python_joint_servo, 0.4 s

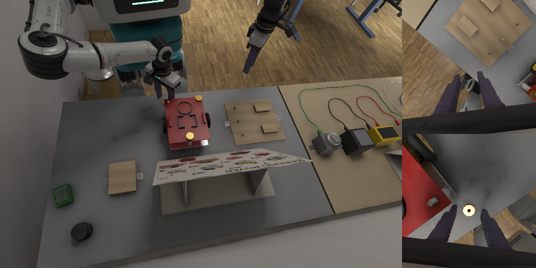R joints 94 11 -110 119 -96 72 -15, 286 -5 34, 0 0 -100, -83 -55 0, 53. L joints 107 78 -94 127 100 -98 -93, 340 330 183, 0 0 -100, 62 -78 0, 38. Torso joints 351. Base. Camera 813 -123 736, -40 25 -88, 37 93 10
right.servo_j([1.637, 0.191, -1.914, 2.076, -1.673, 1.248, -0.265])
right.gripper.move(0.053)
left.servo_j([1.864, 1.364, -1.646, 2.210, 1.743, -1.708, -1.615])
left.gripper.move(0.038)
torso.move(0.351)
base.move(0.000, 0.000, 0.000)

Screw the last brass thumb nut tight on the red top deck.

right.servo_j([1.600, 0.181, -1.950, 2.058, -1.724, 1.225, -0.259])
